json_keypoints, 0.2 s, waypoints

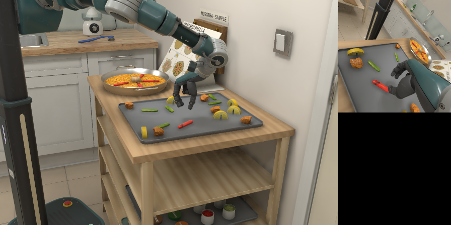R 296 -543 81, 0 0 -100, -11 99 0, 27, tips 15 26 124, 23 67 125, 6 68 125, -10 40 66, -21 39 59. Base. Camera -540 -1327 519, 64 66 -38, 72 -69 1
{"arm": {"points": [296.1, -543.0, 200.7, 298.8, -566.0, 80.7, 293.8, -519.7, 80.7], "thumb": [14.6, 26.1, 124.4], "index": [23.3, 67.4, 125.4], "middle": [6.3, 67.9, 125.4], "ring": [-10.3, 40.0, 65.6], "little": [-21.1, 39.3, 59.1]}, "base": [0.0, 0.0, 0.000]}

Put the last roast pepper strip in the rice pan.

{"arm": {"points": [293.3, -551.6, 199.7, 294.8, -575.7, 79.9, 290.7, -529.3, 79.5], "thumb": [14.8, 26.9, 124.4], "index": [23.3, 66.5, 125.4], "middle": [6.3, 68.3, 125.4], "ring": [-10.4, 40.2, 65.6], "little": [-21.2, 39.8, 58.6]}, "base": [-0.4, -0.7, 0.000]}
